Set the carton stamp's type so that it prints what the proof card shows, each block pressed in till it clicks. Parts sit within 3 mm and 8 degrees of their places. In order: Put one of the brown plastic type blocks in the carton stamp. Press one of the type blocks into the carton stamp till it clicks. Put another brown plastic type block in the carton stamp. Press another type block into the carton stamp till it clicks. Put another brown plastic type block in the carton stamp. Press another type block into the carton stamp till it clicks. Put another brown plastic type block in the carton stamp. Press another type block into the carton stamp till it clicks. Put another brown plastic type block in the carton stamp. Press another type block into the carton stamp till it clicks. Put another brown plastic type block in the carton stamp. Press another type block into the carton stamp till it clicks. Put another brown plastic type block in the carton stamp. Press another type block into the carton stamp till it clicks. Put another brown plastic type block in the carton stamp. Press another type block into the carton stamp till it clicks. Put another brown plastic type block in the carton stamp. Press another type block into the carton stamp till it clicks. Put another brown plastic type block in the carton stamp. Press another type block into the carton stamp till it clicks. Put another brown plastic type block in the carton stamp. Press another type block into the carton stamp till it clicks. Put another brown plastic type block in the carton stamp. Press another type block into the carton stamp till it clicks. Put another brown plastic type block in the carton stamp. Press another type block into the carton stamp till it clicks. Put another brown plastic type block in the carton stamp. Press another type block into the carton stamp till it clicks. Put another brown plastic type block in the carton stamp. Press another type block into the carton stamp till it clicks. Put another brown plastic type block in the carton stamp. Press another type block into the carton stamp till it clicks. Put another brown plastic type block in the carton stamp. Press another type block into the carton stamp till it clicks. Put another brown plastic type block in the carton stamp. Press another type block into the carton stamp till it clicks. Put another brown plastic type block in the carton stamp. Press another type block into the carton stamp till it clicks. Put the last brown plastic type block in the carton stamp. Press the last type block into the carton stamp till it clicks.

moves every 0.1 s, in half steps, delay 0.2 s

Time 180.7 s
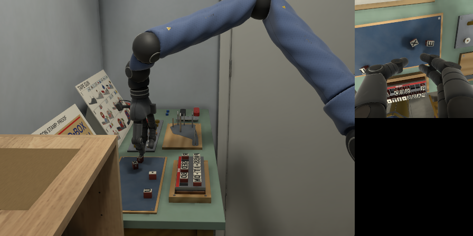C517 R470610522502600508510492599027t500475676i515524678m485524678e572491546

R483524504497450503500e490514506
R496514501498466501500
R503506500500482503500
R504502499500492503500
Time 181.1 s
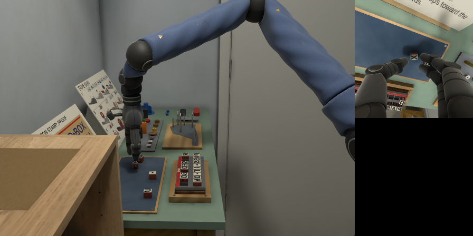C517 R465616524499600506472494596027t500475676i515524678m485524678e570493545

hold
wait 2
R502496499
hold
hold
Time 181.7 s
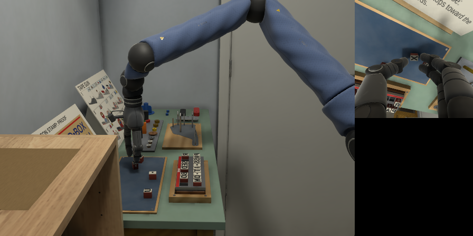C517 R465617524498600505469494595027t500475676i515524678m485524678e570493546

R502512499
R502524499500498500500
R502528499
R502520499
R503510497
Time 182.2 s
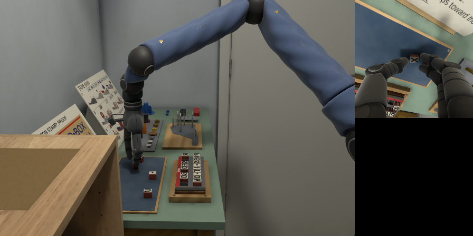C517 R465621524498600505468494595027t500475676i515524678m485524678e569495547

R504502499
hold
R502498499
Rt500504500i500496500m500496500
